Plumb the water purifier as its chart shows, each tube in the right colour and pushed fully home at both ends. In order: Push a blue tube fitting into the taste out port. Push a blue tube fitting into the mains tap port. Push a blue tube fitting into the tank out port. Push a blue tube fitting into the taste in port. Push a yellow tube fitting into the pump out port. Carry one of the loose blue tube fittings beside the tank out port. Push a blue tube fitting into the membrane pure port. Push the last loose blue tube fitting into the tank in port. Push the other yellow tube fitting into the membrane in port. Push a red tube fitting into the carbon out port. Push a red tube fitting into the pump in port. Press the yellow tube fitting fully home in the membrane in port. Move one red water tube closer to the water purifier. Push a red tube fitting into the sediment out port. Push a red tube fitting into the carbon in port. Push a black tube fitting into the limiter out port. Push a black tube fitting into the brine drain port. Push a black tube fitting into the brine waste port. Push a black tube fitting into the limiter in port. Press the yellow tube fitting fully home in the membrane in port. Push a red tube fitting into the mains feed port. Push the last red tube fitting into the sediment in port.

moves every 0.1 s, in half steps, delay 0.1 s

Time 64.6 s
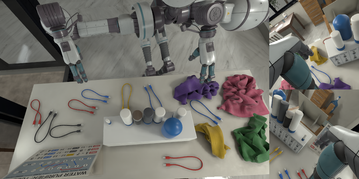C564 R425645352500600499526499404119t521486652i530630654m506630655e379670447 L572655350500600500473500596119t521514652i530370654m506370654e674619408

hold
R500498500 L500498500
R500490500e501500491 L500490500e499510490
R499480502e501496484 L499480502e496512483
R500472500e503488485 L500472500e495504485
R500466500500500500500e501478487 L500464500e496496488
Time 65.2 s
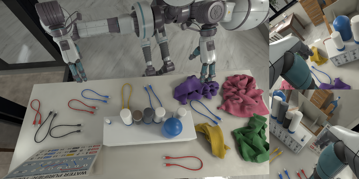C564 R425641352500600499526499404119t521486652i530630654m506630655e379669445 L572652350500600500473500596119t521514652i530370654m506370654e674621406

R501456503e503472485 L501456503e495488490
R501448503e502464482 L499448502498500499500e494482491
R500452500e503464485 L500452500e493480493
R501460498500500500500e501466491 L500458500e493478496
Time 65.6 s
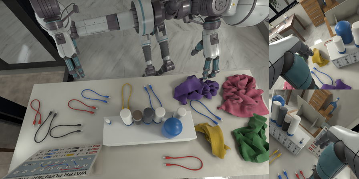C564 R425631352500600499526499404119t521486652i530630654m506630655e380662441 L571642351500600499473501596119t521514652i530370654m506370654e672617404

R500464500e500468496 L501464498e497478498
R500462500e502468494 L500462500e497476498
R500458500e500462496 L500458500e497472498
R500452500e500458496 L500452500e494468498
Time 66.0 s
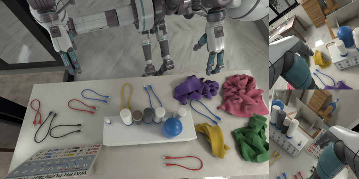C564 R425624352500600499526499404119t521486652i530630654m506630655e380657440 L572634351500600499473501596119t521514652i530370654m506370654e672613404

R500456500e500460496 L500456500e496470500
R500460500e499464497 L500460500e496472500
R500462500e500464500 L500462500e497472501
R500456500e501460498 L499456502e496468502
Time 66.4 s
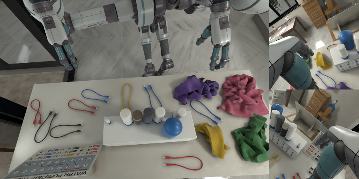C564 R425615352500600499526499404119t521486652i530630654m506630655e380648439 L572625351501600499473501596119t521514652i530370654m506370654e671607404

R499462502e500466500 L499462502e496470502
R499466502e500470500 L500466500e497474501
R500460500498500499500e499462502 L500460500e498468503
R500456500e499458502 L500456500e495464504
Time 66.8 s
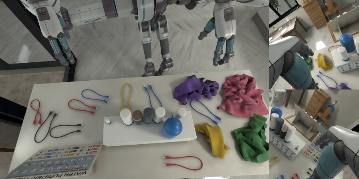C564 R425606352500600499526499404119t521486652i530630654m506630655e380640439 L571616351501600499473501596119t521514652i530370654m506370654e670601404

R501460503e499460502 L501458503e498470503
R501460503e500460504 L499460502e497468505
R500460500e498458506 L500460500498500499500e497464508
R500458500e500456504 L500458500e496464509
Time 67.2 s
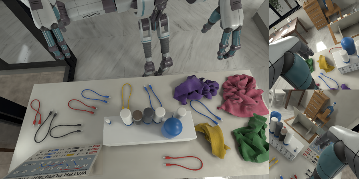C564 R425597353501600498526498404119t521486652i530630654m506630655e380631439 L571607351501600499473501596119t521514652i530370654m506370654e669593405

R500458500e498456506 L499458502e496464509
R500458500497500501500e497456508 L499458502e495464511
R500460500e497456508 L499460502e495468511
R501460503e497456508 L500460500e494468513
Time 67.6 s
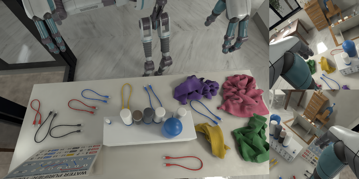C564 R425587353500600497526497404119t521486652i530630654m506630655e380619441 L571597351501600499473502596119t521514652i530370654m506370654e667584407

R502462501e498454511 L500462500e495468516
R501462498e497450512 L500462500e494470517
R501466498500500500500e496450514 L501468498e493476519
R501474498502500501500e495454518 L500476496e493480522
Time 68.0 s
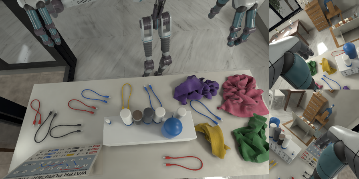C564 R425580353500600497526497404119t521486652i530630654m506630655e379611443 L571590351501600499473502596119t521514652i530370654m506370654e666578410

R500486496e497464515 L500488496502500501500e494492517
R500496493 L502500494e494510506
R502506494501500498500 L502510494502500501500e496522495
R500502496
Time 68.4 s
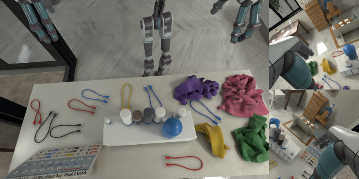C564 R425577352500600499526499403119t521486652i530630654m506630655e378603446 L572588351500600500474500596119t521514652i530370654m506370654e664579413

R501496498500500500500
hold
hold
hold
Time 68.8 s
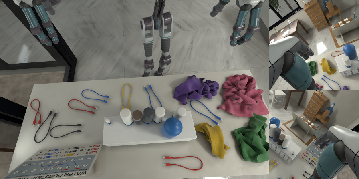C564 R426577351500600500526500403119t521486652i530630654m506630655e378603446 L572588350500600500474500596119t521514652i530370654m506370654e664579412

R499498502 Li498500500m500515500
Li495500500m500547489
Li493500499m502568461
Li494500499m503555442
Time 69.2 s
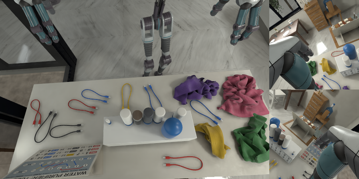C564 R425577351500600500526500403119t521486652i530630654m506630655e378603446 L572588350500600500474500596106t521514652i526371653m506405649e664578412

Lm503526453
hold
hold
hold
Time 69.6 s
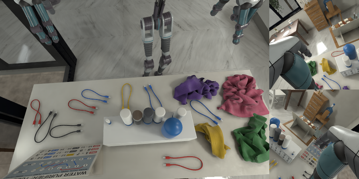C564 R425577352500600500526500403119t521486652i530630654m506630655e378603446 L572587350500600500473500596086t522514652i522371653m509445594e664578412

hold
hold
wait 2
Ri499500500m500498500
Ri497500500m500476498
